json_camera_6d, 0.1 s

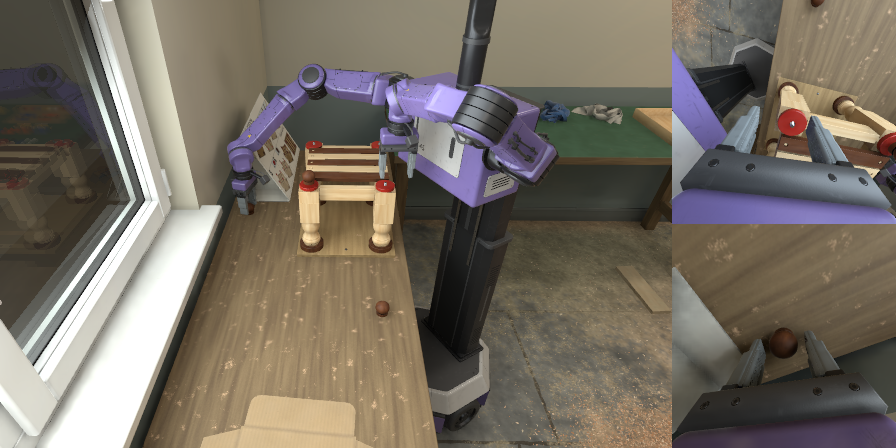R -313 -65 1546, 0 80 60, -28 58 -77, 56. L 166 -143 1193, 0 81 58, -100 2 -3, 66. Base. Camera 897, 0 -80 -60
{"right": {"position": [-0.313, -0.065, 1.546], "rotation": [0.961, 0.164, -0.224, -0.278, 0.577, -0.768], "gripper": 0.056}, "left": {"position": [0.166, -0.143, 1.193], "rotation": [0.034, 0.584, -0.811, -0.999, 0.023, -0.025], "gripper": 0.066}, "base": [0.000, 0.000, 0.000]}

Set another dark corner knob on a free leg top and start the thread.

{"right": {"position": [-0.312, -0.058, 1.551], "rotation": [0.960, 0.166, -0.225, -0.279, 0.574, -0.770], "gripper": 0.056}, "left": {"position": [0.166, -0.143, 1.193], "rotation": [0.034, 0.584, -0.811, -0.999, 0.023, -0.025], "gripper": 0.066}, "base": [0.000, 0.000, 0.001]}
